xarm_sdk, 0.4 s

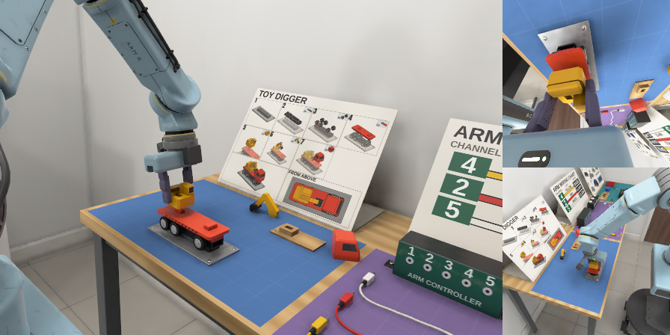R 505 181 86, 0 -21 -98, 100 -3 0, 43. Camera 27 -361 372, 75 59 -30, 64 -77 7
arm.set_servo_cartesian([504.9, 181.0, 85.9, 179.9, 12.2, 88.4])
arm.set_gripper_position(508)

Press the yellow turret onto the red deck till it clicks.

arm.set_servo_cartesian([504.2, 180.8, 68.2, 179.7, 12.7, 88.4])
arm.set_gripper_position(399)
